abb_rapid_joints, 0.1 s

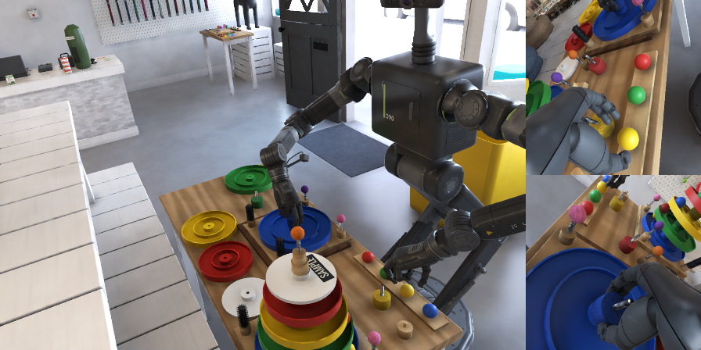R joints 39 41 -53 103 76 -66 -41, 400 -111 65, 0 0 -100, 11 99 0, 36, tips 15 21 124, 24 71 125, 6 72 125, -10 43 56, -22 42 51. L joints 20 88 -60 126 68 -22 -12, 281 288 61, 0 0 -100, -62 78 0, 47, tips 15 -16 124, 24 -77 126, 6 -78 125, -10 -40 66, -22 -39 60. Torso joints 288. Base. Camera 890 879 845, -33 -81 -48, -90 42 -10
T_ROB_R: MoveAbsJ [39.4,41.2,-52.6,102.7,76.3,-65.5,-40.7], vmax, fine, tool0;
T_ROB_R: g_MoveTo 36.1;
T_ROB_R: Set_thumb [15.0,20.5,124.1];
T_ROB_R: Set_index [23.9,71.4,125.2];
T_ROB_R: Set_middle [6.5,71.8,125.0];
T_ROB_R: Set_ring [-10.1,43.3,55.6];
T_ROB_R: Set_little [-21.9,42.1,50.8];
T_ROB_L: MoveAbsJ [20.1,87.8,-59.6,126.4,68.4,-22.4,-11.6], vmax, fine, tool0;
T_ROB_L: g_MoveTo 46.9;
T_ROB_L: Set_thumb [15.1,-15.6,124.2];
T_ROB_L: Set_index [23.8,-77.4,125.8];
T_ROB_L: Set_middle [6.0,-77.7,125.1];
T_ROB_L: Set_ring [-9.6,-39.9,66.3];
T_ROB_L: Set_little [-21.6,-39.3,59.7];
Set_torso [287.7];
Set_base [0.0,0.0,0.0];

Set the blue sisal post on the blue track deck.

T_ROB_R: MoveAbsJ [26.8,39.1,-42.7,113.1,49.8,-64.8,-6.5], vmax, fine, tool0;
T_ROB_R: g_MoveTo 20.7;
T_ROB_R: Set_thumb [16.1,40.8,119.1];
T_ROB_R: Set_index [22.1,59.5,122.3];
T_ROB_R: Set_middle [6.2,61.0,121.5];
T_ROB_R: Set_ring [-10.5,42.9,55.6];
T_ROB_R: Set_little [-21.5,42.0,50.9];
T_ROB_L: MoveAbsJ [20.1,87.8,-59.6,126.4,68.3,-22.4,-11.6], vmax, fine, tool0;
T_ROB_L: g_MoveTo 47.1;
T_ROB_L: Set_thumb [15.2,-15.7,124.2];
T_ROB_L: Set_index [23.4,-78.2,125.9];
T_ROB_L: Set_middle [5.9,-77.7,125.0];
T_ROB_L: Set_ring [-9.6,-40.0,66.0];
T_ROB_L: Set_little [-21.4,-39.3,59.8];
Set_base [-0.1,0.1,0.0];
